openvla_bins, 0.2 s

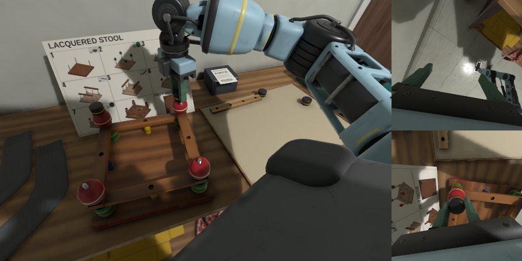R -50 -108 525, 0 68 73, 57 60 -56, 34. L -536 423 31, 0 68 73, 78 -46 43, 110. Base. Head -39 47. Camera 468, 0 -68 -73

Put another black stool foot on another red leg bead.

128 128 128 128 129 128 114 128 128 128 128 128 128 255 128 128 128 128 128
